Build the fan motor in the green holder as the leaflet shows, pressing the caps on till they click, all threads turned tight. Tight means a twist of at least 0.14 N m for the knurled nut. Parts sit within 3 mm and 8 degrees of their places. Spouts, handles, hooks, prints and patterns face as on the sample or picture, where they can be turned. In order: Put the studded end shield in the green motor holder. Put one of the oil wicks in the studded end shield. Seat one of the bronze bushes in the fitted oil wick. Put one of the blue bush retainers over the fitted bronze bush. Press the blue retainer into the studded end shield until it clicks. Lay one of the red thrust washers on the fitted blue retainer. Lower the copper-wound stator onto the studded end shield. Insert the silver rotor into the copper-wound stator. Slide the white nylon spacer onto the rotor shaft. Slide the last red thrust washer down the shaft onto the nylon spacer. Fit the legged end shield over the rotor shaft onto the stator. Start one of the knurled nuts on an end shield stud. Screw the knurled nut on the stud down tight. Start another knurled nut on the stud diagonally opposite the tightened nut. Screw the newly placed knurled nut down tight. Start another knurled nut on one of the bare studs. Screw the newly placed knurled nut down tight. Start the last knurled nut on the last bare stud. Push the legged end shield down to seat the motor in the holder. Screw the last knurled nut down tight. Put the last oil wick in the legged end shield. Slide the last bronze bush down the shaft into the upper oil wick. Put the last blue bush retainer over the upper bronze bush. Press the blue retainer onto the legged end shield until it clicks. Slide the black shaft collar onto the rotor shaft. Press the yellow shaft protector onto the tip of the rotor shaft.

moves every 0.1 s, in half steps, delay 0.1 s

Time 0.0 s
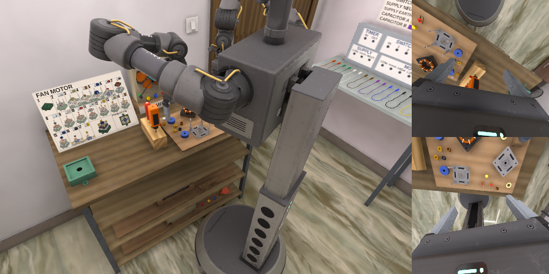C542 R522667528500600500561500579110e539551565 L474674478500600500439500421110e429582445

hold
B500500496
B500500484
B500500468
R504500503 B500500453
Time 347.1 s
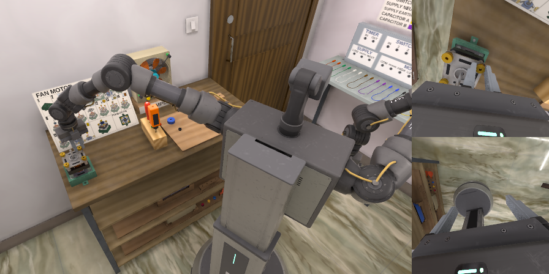C542 R645718435500600500581500442110e683602420 L365711457500600500586500551020e430613451

L500500500500608500510e500500500
L500500500500568500509
L500500500500528500500
hold
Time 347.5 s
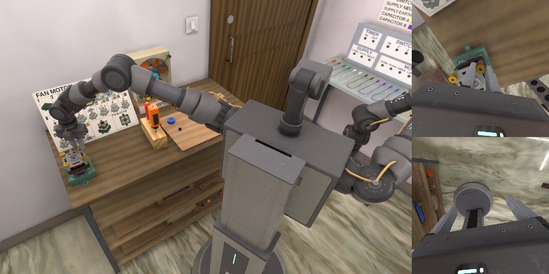C542 R645718435500600500581500442110e683602420 L365711457500600500600500493029e430613451

L499500498500492500500
L500500500500452500500
L500500500500412500500
L500498500501390502500
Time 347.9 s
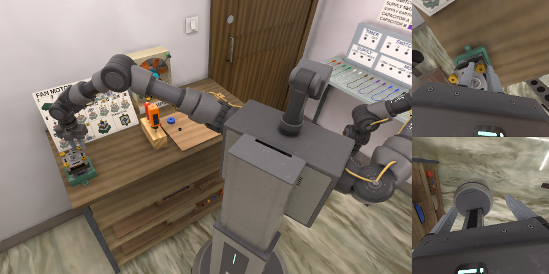C542 R645718435500600500581500442110e683602420 L365711457500600500599500512029e430613450

L499498498501384502500
L502500499500384500500
L500500500500386500500
L500500500500386500500
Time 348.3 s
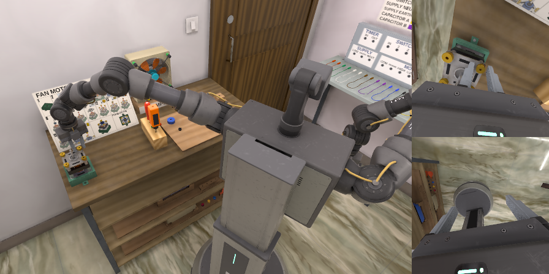C542 R645718435500600500581500442110e683602420 L365711457500600500558500581029e429615445

L500500500500384500500
L500500500500386500500
L500500500500386500500
L502500499500386500500
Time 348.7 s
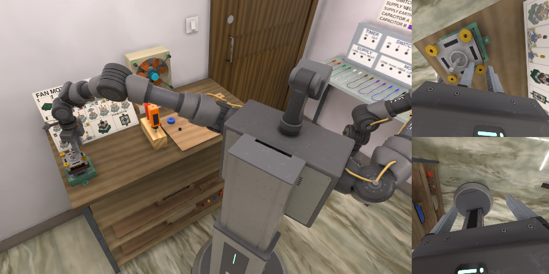C542 R645718435500600500581500442110e683602420 L365711457500600500489500599029e428618442

L500500500500386500500
L500500500502386499500
L500500500502386499500
L501500497500384500500
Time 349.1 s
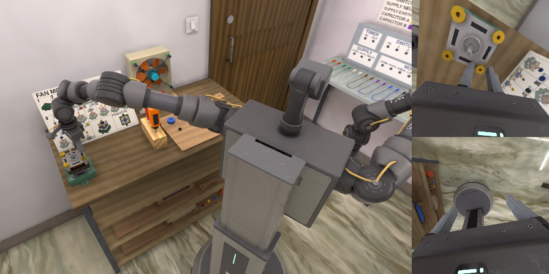C542 R645718435500600500581500442110e683602420 L365711457500600500420500560029e426623439

L500500500499386498500
L500500500499386498500
L501500502500386500500e496512502
L502500499500386500500e501498497
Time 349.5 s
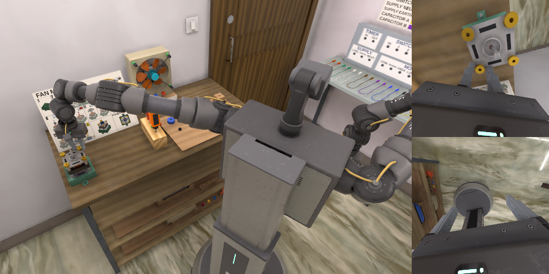C542 R645718435500600500581500442110e683602420 L365711457500600500404500471029e424629438

L501498497500386500500e502496499
L502498499500384500500e501498502
L500500500500392500481e500500500
L498500501500430500500
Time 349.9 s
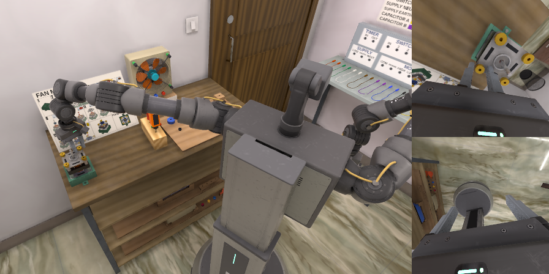C542 R645718435500600500581500442110e683602420 L366711457500600500447500415029e424629438

L498500501502468499500
hold
hold
hold
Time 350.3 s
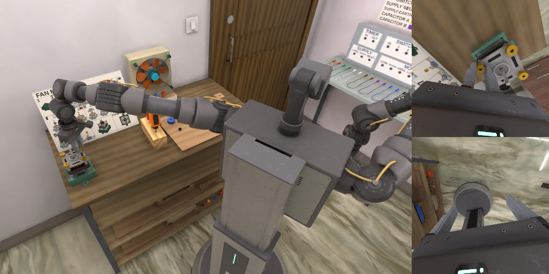C542 R645718435500600500581500442110e683602420 L365711457500600500477500403020e424629438

hold
L502500499500542500500
L502500499500584500500
L502500499500604500500
L502500499500604500500
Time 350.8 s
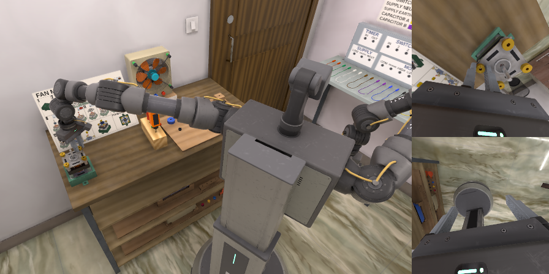C542 R645718435500600500581500442110e683602420 L365711457500600500451500413020e424627439

L501500497500606500500e510468506
L499500498500604500500
L499500498500604500500
L499500498498606501500
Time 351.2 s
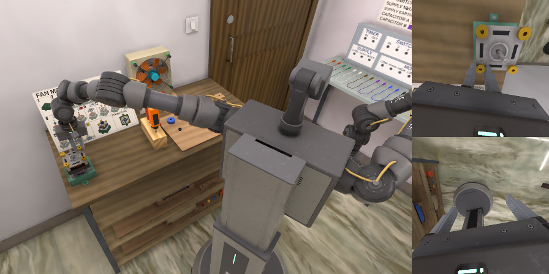C542 R645718435500600500581500442110e683602420 L365711457500600500405500469020e426622440

L499500498498604501500
L499500498498604501500
L499500498501604502500
L499500498501604502500
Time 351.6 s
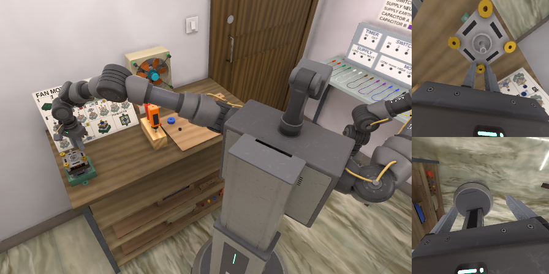C542 R645718435500600500581500442110e683602420 L366711457501600500414500551020e428617443

L499500498499604503500
L497500499498606501500
L497500499498606501500
L497500499500604500500
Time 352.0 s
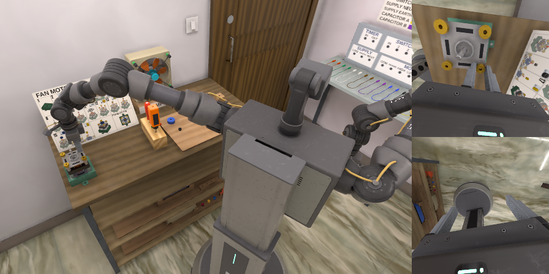C542 R645718435500600500581500442110e683602420 L366711457500600500472500596020e429614447

L497500499500604500500
L500500500501602502500
L500500500501586502500
L500500500500566500500
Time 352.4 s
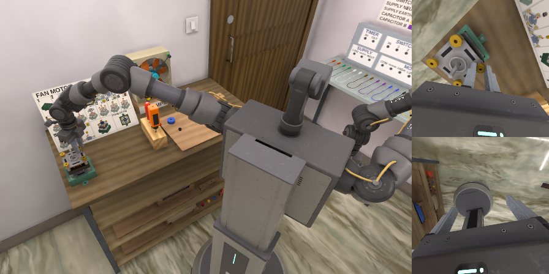C542 R645718435500600500581500442110e683602420 L366711457500600500536500593020e430613450

L500500500500558500500e501502502
L500500500500556500500
L500500500500556500500e501500497
L500500500500556500500
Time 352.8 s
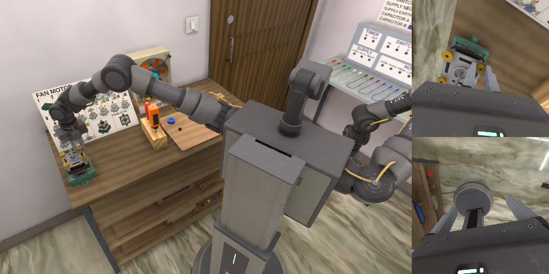C542 R645718435500600500581500442110e683602420 L366711457500600500573500568020e430613451

L500500500500556500500
L500500500500554500500e501500502
L500500500500540500500
L500500500500526500500
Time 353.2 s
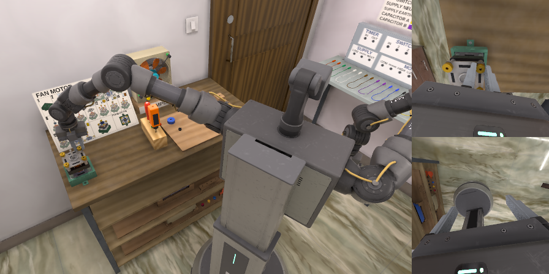C542 R645718435500600500581500442110e683602420 L365711457500600500594500535019e430613452

L500500500500520500500
L500500500500520500500
L500500500500520500500e500500496
L500500500500520500500
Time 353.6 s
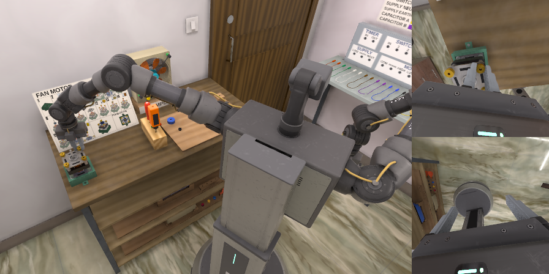C542 R645718435500600500581500442110e683602420 L365711457500600500598500519019e430613452

L500500500500520500500
L500500500500520500500
L500500500500498500500
hold
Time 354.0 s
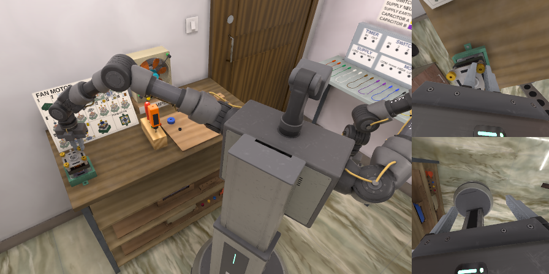C542 R645718435500600500581500442110e683602420 L365711457500600500600500506019e430613452

hold
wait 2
L500500500500498500512
hold
hold
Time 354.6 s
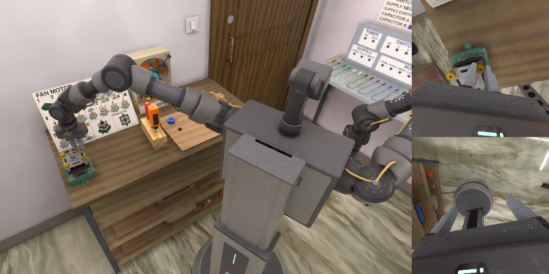C542 R645718435500600500581500442110e683602420 L365711457500600500600500510019e430613452

hold
hold
L500490500
L501480502
L508468512
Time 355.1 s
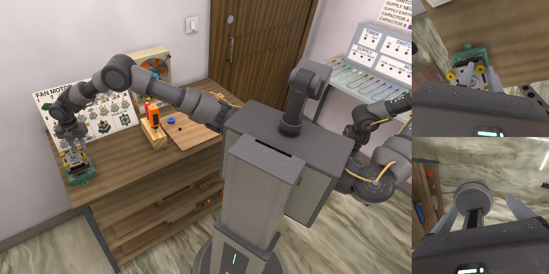C542 R645718435500600500581500442110e683602420 L365710457500600500599500510031e430612452

L519462526500498500500
L533458551500496500500
L545456569500494500500
L556458579500492500500
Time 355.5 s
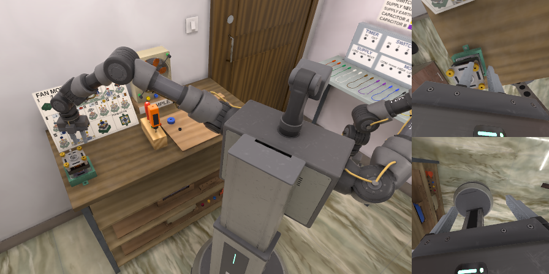C542 R645718435500600500581500442110e682602420 L370702464500600500599500512031e436603457

L559460580500492500500
L543472557e527466509
L518488524502498499500e503490479
Le488506461
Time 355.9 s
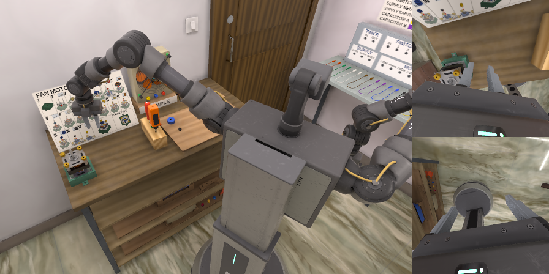C542 R645719435500600500581500442110e683602420 L380695478499600499599501516031e441596459

Le484512461
L499502498e484516463
Le483520466
Le483522468
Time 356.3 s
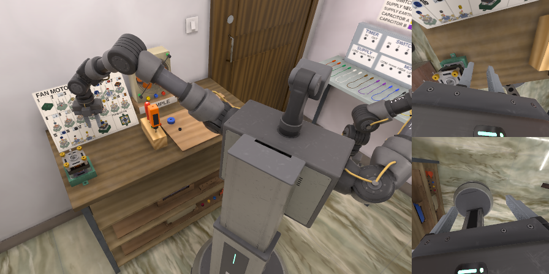C542 R645718435500600500581500442110e683602420 L380696478500600500599500517031e438599452

Le481524469
Le480530472
Le481534474
L513494514500498500517e487522482
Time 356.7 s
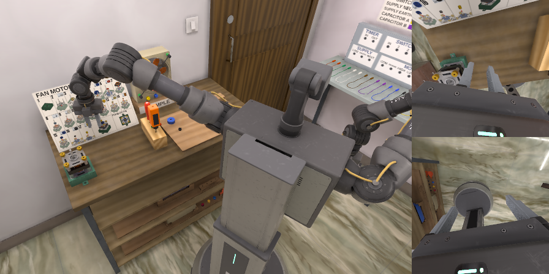C542 R645718435500600500581500442110e683602420 L380696478500600500599500516031e434605445

L541480544500496500500e501496497
L566470568500494500500e512478512
L577466576498492501500e516474519
L580468574499492498500
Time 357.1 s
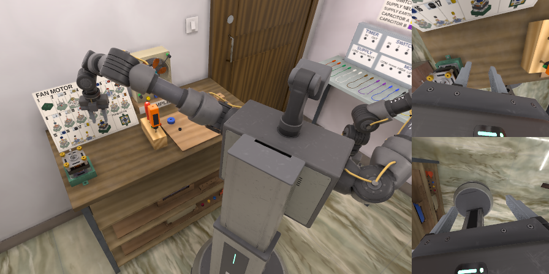C542 R645718435500600500581500442110e683602420 L389691488500600500598500520048e435603446

L583472571499492498500
L587476565499494498500
L591480560502494499500
L598482555502492499500
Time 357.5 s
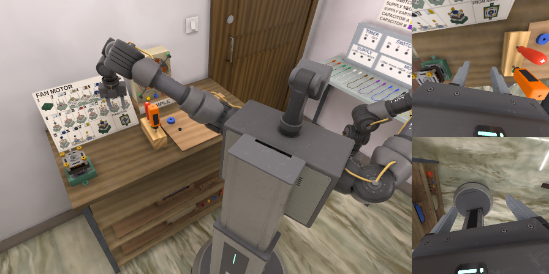C542 R645718435500600500581500442110e683602420 L404686500500600499597501524048e438599449

L600486551502492499500
L602492546499492498500
L602498542499494498500
L603502539501494497500
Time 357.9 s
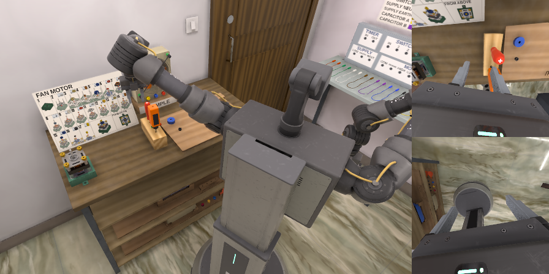C542 R645718435500600500581500442110e683602420 L427683512499600500595501530048e440597453

L607506533501492497500
L609510527499492498500
L608514526499492498500
L608520526499494498500
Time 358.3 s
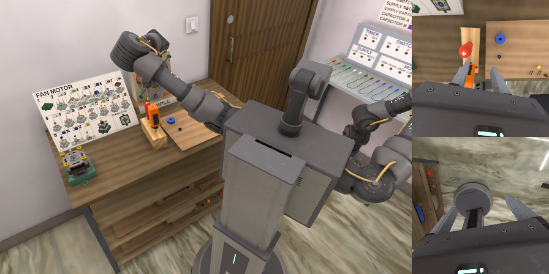C542 R645718435500600500581500442110e683602420 L447684518499600500594501534048e440597458

L607524524502494499500
L605526520502492499500e515508564
L605528520499492498500
L607530519499492498500
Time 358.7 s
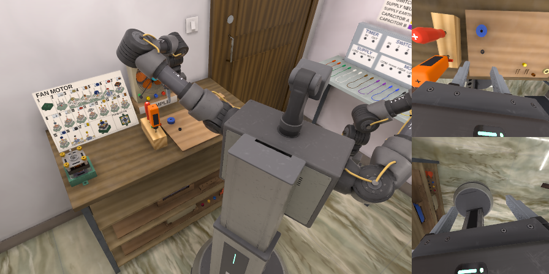C542 R645718435500600500581500442110e682602420 L469689523499600500592501539048e442599470

L606534522499492498500
L603536524502492499500
L603538524501494497500
L603538524499494498500
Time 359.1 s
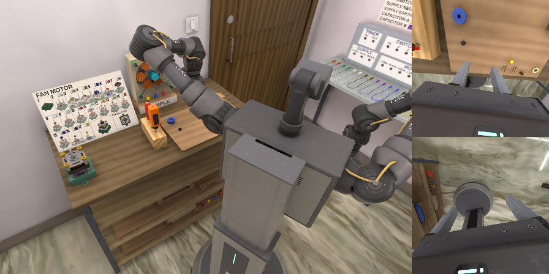C542 R645718435500600500581500442110e683602420 L491696528499600500590501544048e449603489

L602538526500492500500
L601540529500492500500
L599542530502492499500
L598542533501494497500
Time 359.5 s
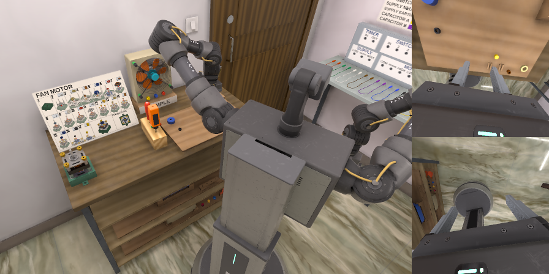C542 R645718435500600500581500442110e682602420 L514705533499600499587501549048e470604511

L597544535501494497500
L594544539502494499500
L595546541502492499500
L592546540502494499500
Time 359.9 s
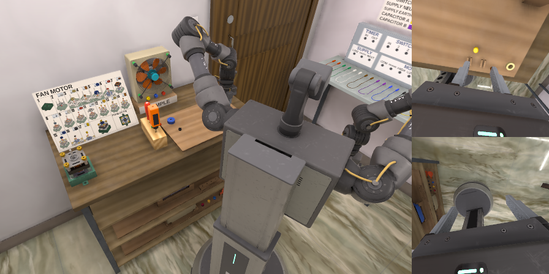C542 R645718435500600500581500442110e682602420 L534714540499600500585501553048e492606524

L584542540502494499500e584538540
L569538538e561546535
L556532533e550540525
L539526526e541526516
